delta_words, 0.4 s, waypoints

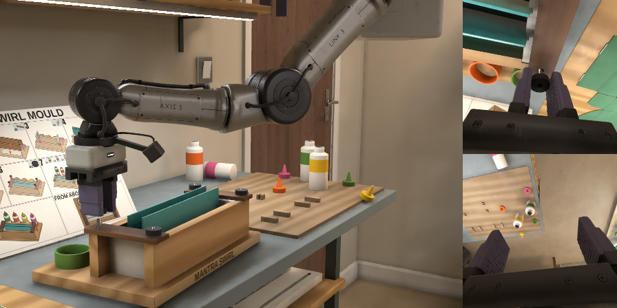R 134 -128 1981, 0 100 0, 52 0 85, 94. L -217 248 981, 0 100 0, -42 0 -91, 23. Base. Camera 388, 0 16 99, 100 0 0

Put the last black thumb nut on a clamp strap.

L down 5 tipleft 1 close 8 B500500500
